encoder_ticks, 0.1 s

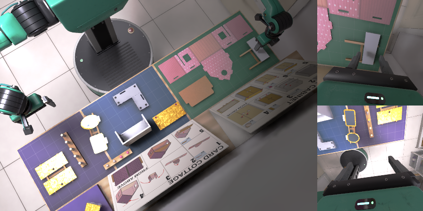R joints 149 81 -126 123 -70 104 -138, 401 -415 275, 0 0 -100, 0 -100 0, 110. L joints 74 67 -74 74 -96 88 6, 619 586 64, 2 0 -100, 1 100 0, 57. Torso joints 564. Base. Camera 804 -130 1288, -17 11 -98, 55 83 0
3744,2967,618,3453,1249,3234,482,110,2889,2806,1207,2891,951,3049,2117,57,564,0,0,2048

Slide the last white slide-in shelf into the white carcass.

3744,2968,618,3454,1249,3235,482,110,2889,2800,1204,2882,950,3058,2114,57,564,0,0,2048
